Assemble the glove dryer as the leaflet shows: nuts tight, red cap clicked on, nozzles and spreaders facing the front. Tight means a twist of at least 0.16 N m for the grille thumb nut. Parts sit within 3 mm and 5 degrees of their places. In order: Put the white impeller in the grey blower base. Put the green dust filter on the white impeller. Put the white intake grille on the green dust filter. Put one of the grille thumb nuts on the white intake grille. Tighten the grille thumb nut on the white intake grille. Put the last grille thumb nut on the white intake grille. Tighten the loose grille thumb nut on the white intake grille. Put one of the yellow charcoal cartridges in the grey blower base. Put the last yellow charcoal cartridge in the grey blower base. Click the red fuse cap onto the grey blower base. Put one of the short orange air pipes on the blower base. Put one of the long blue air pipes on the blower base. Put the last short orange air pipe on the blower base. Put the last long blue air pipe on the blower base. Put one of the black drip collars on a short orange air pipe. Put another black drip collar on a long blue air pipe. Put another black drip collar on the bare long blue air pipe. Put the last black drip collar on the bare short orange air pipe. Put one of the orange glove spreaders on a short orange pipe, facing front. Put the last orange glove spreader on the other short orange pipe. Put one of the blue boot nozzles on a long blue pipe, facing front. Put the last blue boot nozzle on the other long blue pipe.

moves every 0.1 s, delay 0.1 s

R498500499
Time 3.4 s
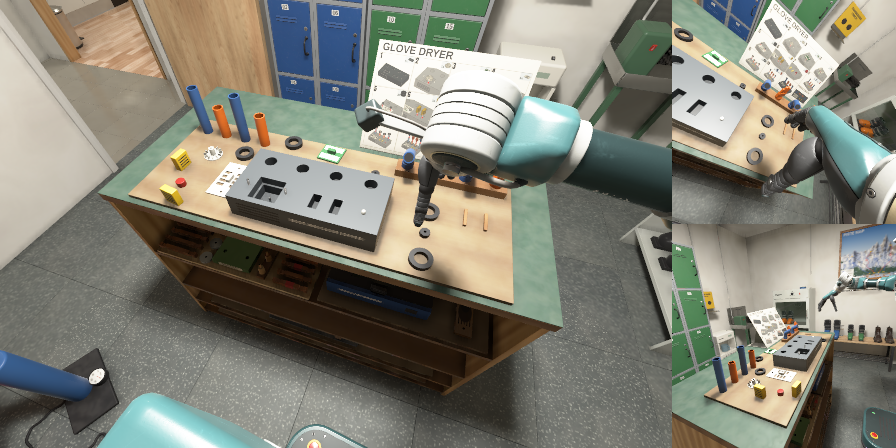C552 R537590336500600500539500592096t515488623i521606624m504606625r487607622l472604602e602545273

Rm500498500
Ri498500500m500481499r500489501l500498501
Ri496500500m500456485r500458494l502476507
Ri495500500m502445462r502437467l506446496
R499499500m502458456r503449447l507439468
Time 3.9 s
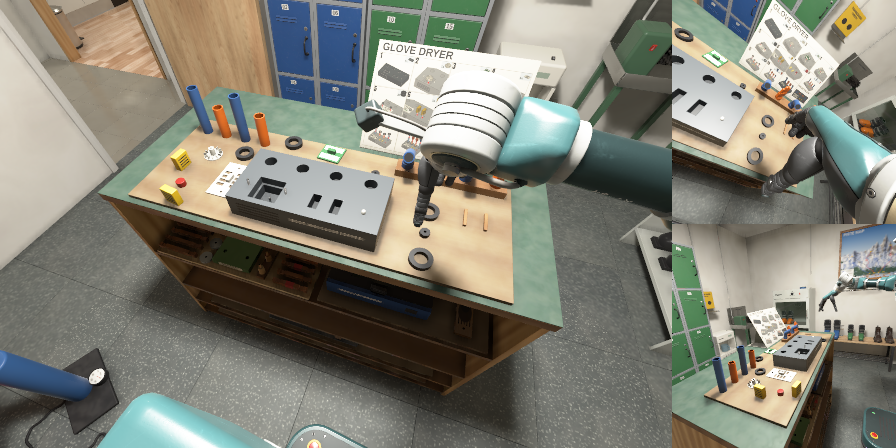C552 R537590335500600500539500592086t515488623i518605624m504573618r487578620l473590608e602545273

Ri498500500m502482469r502476456l505461455
Rr501496479l501489465
Rm500499494l500501483
Rm500500495r500500498
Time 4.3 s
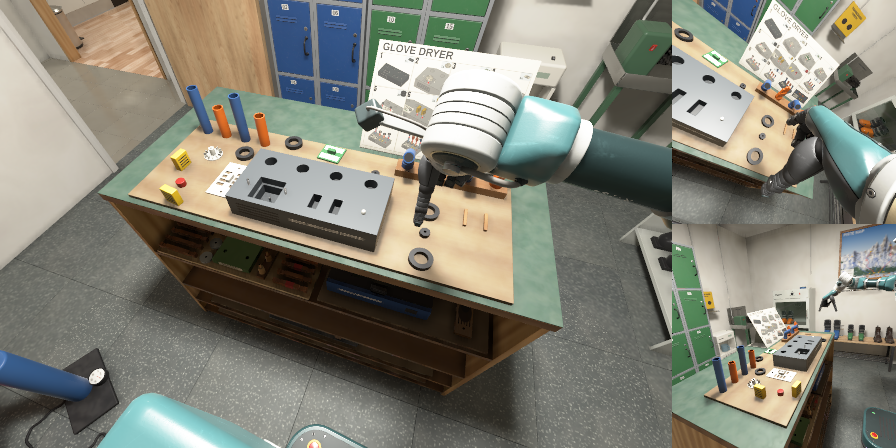C552 R537589336500600500539500592071t515488623i516605624m506544579r490539570l478539564e602545273

Rr500501496l501500497 B501503500
B503510501
Rr500500498 B507520503
Rr500500499 B511530505
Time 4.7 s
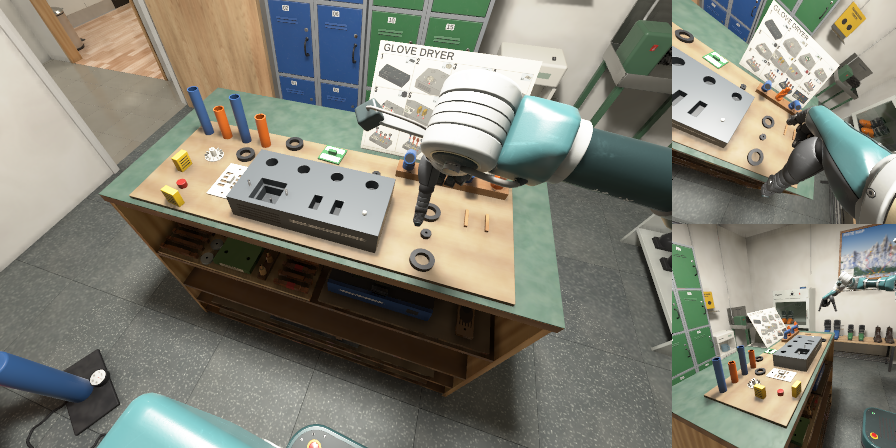C552 R537589336500600500539500592072t515488623i516605624m506544574r490540567l479539560e601545273

B515540507
B517549507
B519556508
B521562509
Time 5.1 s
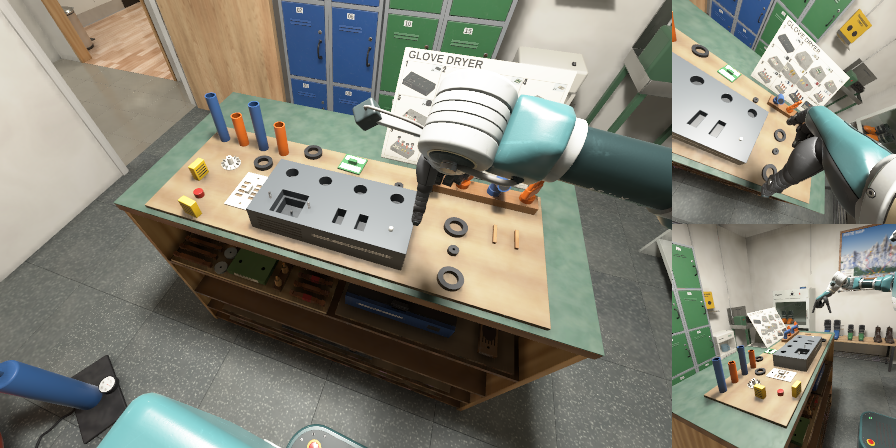C552 R536590336500600500539500592072t515488623i516605624m506544574r490540566l479539560e600545274

B523565510
R499500499 B524568510
B524568510
B523568510
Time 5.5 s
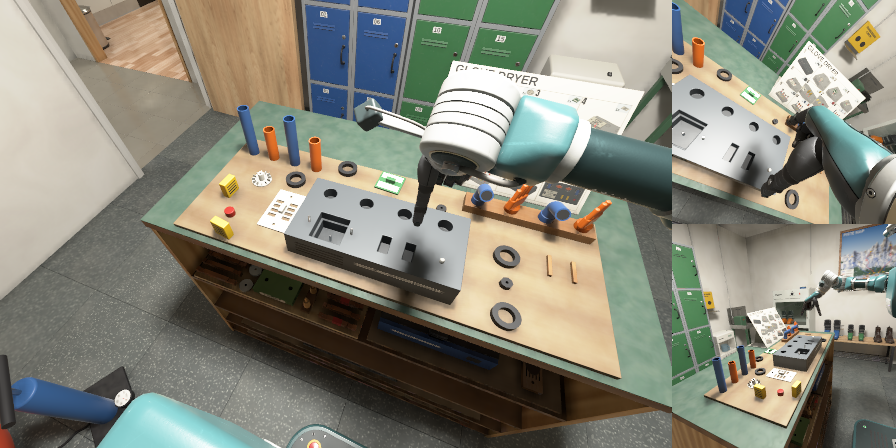C552 R537590336500600500539500592072t515488623i516605624m506544574r490540566l479539560e604545270

B522566510
B521562509
B520556508
B518549507
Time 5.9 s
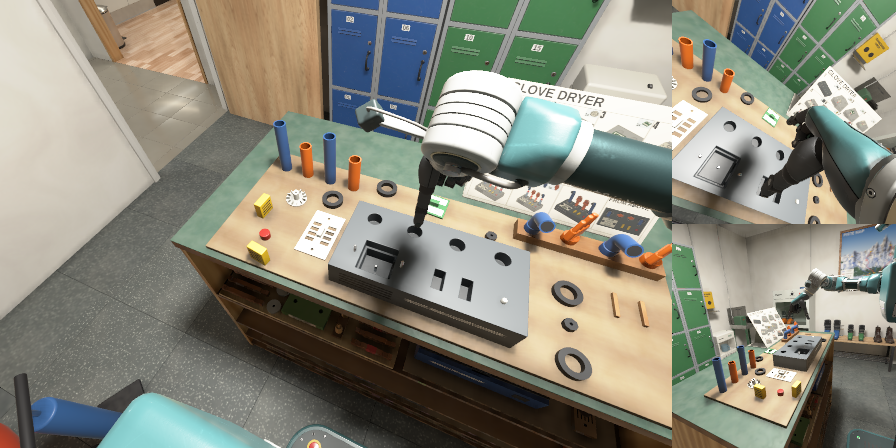C552 R537590335500600500539500592072t515488623i516605624m506544574r490540566l479539560e602545272

B515541506
B511531505
B507521503
B504511501
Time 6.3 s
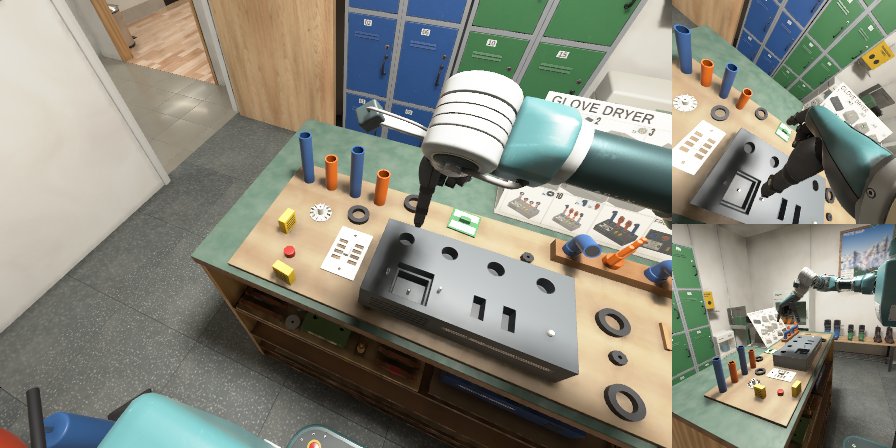C552 R537590335500600500539500592072t515488623i516605624m506544574r490540566l479539560e604545271

hold
hold
hold
hold
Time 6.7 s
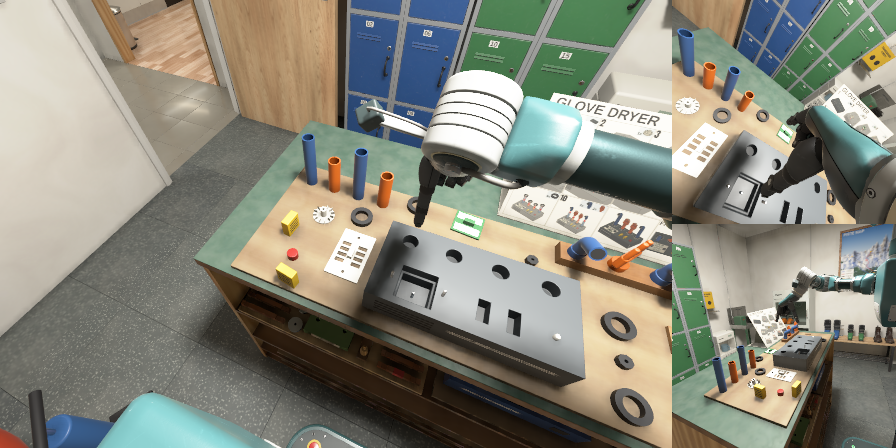C552 R537589335500600500539500592072t515488623i516605624m506544574r490540566l479539560e602545273

hold
hold
hold
hold
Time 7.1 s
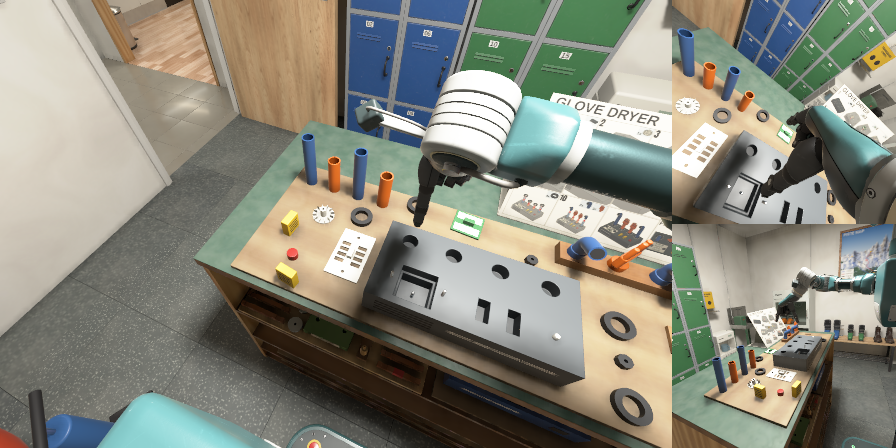C552 R537590336500600500539500592072t515488623i516605624m506544574r490540566l479539560e602545273

hold
R498500500
R495501500500500502500
R490503500499501505500e499500501
R484506501498501508500e499501502
R477508502498502512500e497503504
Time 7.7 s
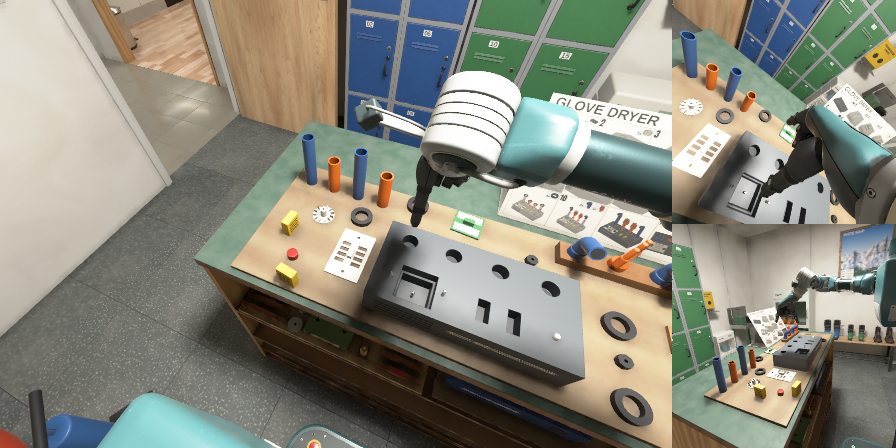C552 R536590336498600500539501592072t515488623i516605624m506544574r490540566l479539560e601546273

R470510501497503516500e496504505
R465510501496504519500e493504507
R460509501494505522500e494505507
R455509501492507526500e491505509
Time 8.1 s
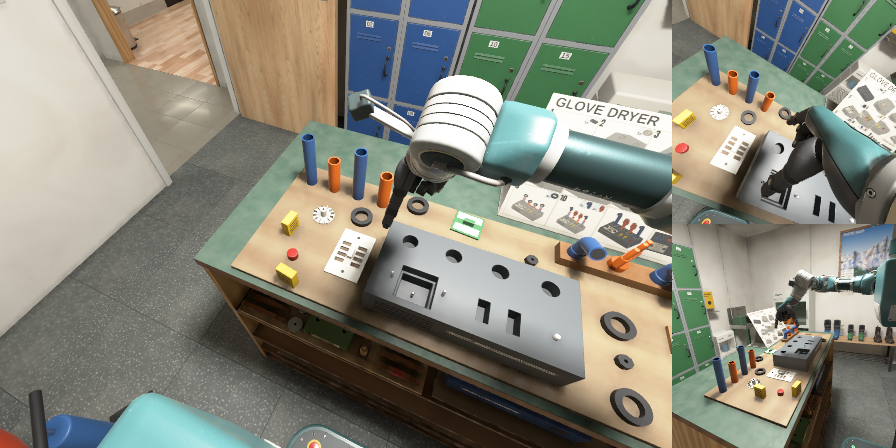C552 R524594336477597495541514590072t515488623i516605624m506544574r490540566l479539560e599546275

R450507500490510530500e492504508
R446504499488512532500e491507509
R444499499485514535500e489509510
R442494499482516537500
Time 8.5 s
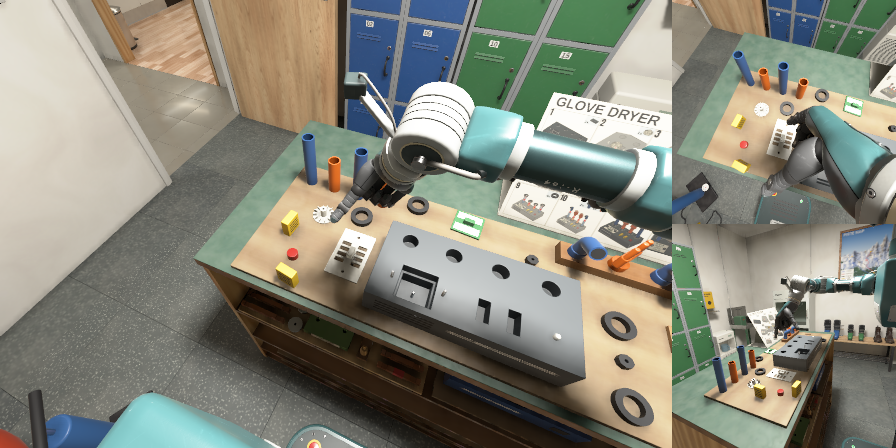C552 R503596336440579489541543581072t515488623i515606624m506544574r490540566l479539560e595548279

R442489500478519540500
R444483502473521542500
R448477506469523543500e487493510
R453473512466525543500e487474511
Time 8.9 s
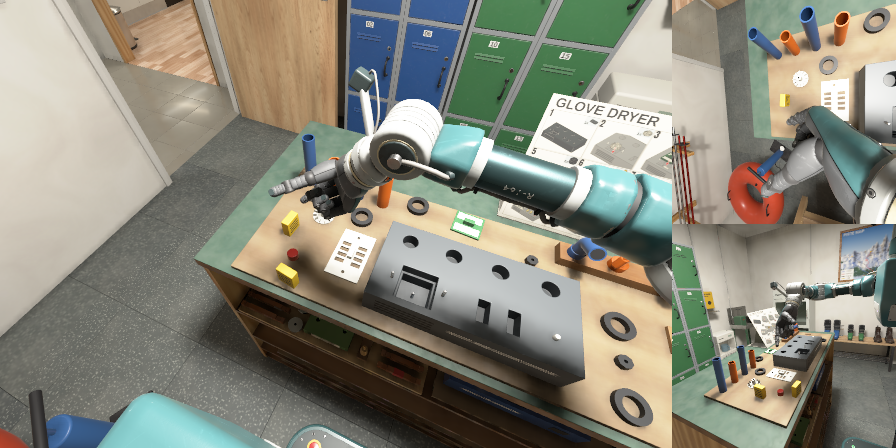C552 R479591336406533491524582552072t515488623i515606624m506544574r490540566l479539560e590560284

R462469521463528543500e485485511
R470472528459529544500e484511510
R482473538457531545500e486513508
R492476545456532545500
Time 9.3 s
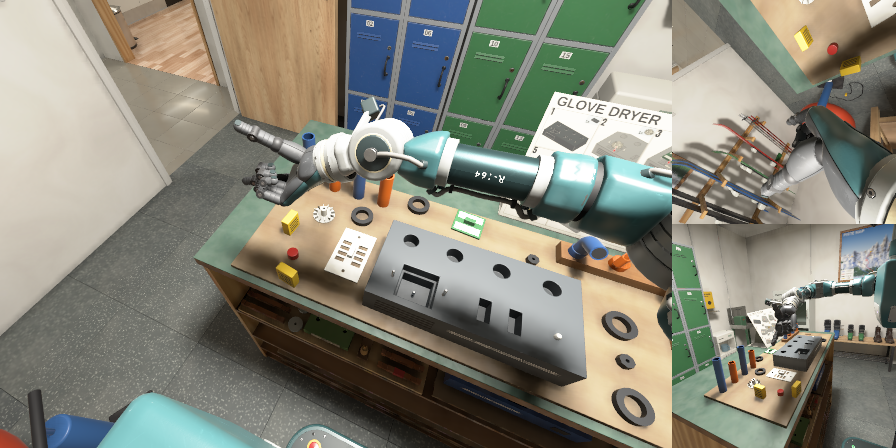C552 R463577345406478527478597502072t515488623i515606624m506544574r490540566l479539560e584554288

R502481548455532544500
R511485549456532543500
R519490548458531542500
R524498544459531541500e488510505
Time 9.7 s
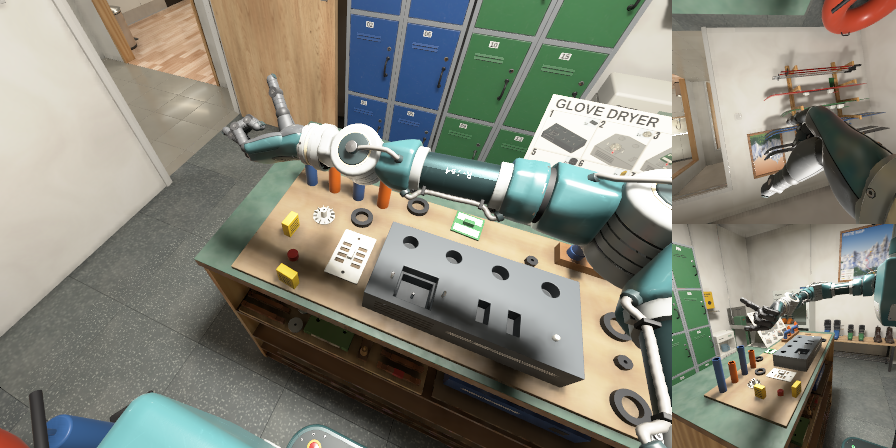C552 R464569366450467580421556475072t515488623i515606624m506544574r490540566l479539560e577558291

R527507539460530540500e488510505
R528516533461530538500e488506505
R527522526463530537500e489504504
R525528517463530534500e487503505
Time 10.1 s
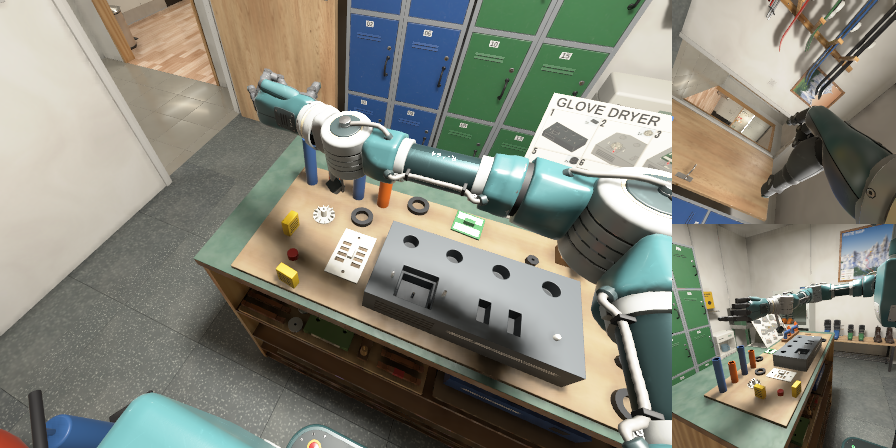C552 R477572384499507600400495499072t515488623i515606624m506544574r490540566l479539560e572559293

R523533509465530532500e488504504
R520535501467529529500e487503505
R516535494469528526500e490503503
R512533489470527523500e488502504
